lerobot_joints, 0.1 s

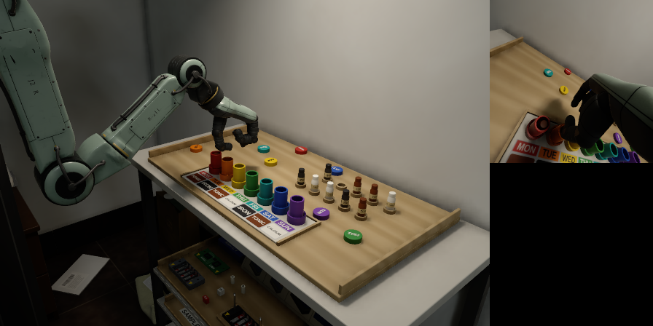R joints -36 -1 128 -4 -88 6, 454 273 94, 4 3 -100, 88 48 5, 11, tips 22 35 129, 24 78 131, 8 52 89, -14 48 79. Torso joints 613. Base. Camera 485 -733 528, -1 90 -43, 100 1 0
{"j1.pos": -35.7, "j2.pos": -0.6, "j3.pos": 128.1, "j4.pos": -4.3, "j5.pos": -88.0, "j6.pos": 5.7, "grip.pos": 9, "thumb_x.pos": 21.9, "thumb_y.pos": 35.1, "thumb_z.pos": 128.8, "index_x.pos": 23.6, "index_y.pos": 78.1, "index_z.pos": 131.1, "middle_x.pos": 8.3, "middle_y.pos": 52.1, "middle_z.pos": 89.0, "ring_x.pos": -13.5, "ring_y.pos": 48.5, "ring_z.pos": 79.2, "t1.pos": 613.0, "forward.pos": 0.0, "left.pos": 0.0, "turn_left.pos": 0.0}

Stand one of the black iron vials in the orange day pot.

{"j1.pos": -29.4, "j2.pos": 3.6, "j3.pos": 123.6, "j4.pos": -0.5, "j5.pos": -87.3, "j6.pos": 0.6, "grip.pos": 10, "thumb_x.pos": 22.3, "thumb_y.pos": 34.7, "thumb_z.pos": 128.9, "index_x.pos": 23.7, "index_y.pos": 78.1, "index_z.pos": 131.0, "middle_x.pos": 8.3, "middle_y.pos": 52.1, "middle_z.pos": 89.1, "ring_x.pos": -13.5, "ring_y.pos": 48.5, "ring_z.pos": 78.9, "t1.pos": 613.0, "forward.pos": 0.2, "left.pos": 0.0, "turn_left.pos": 0.0}
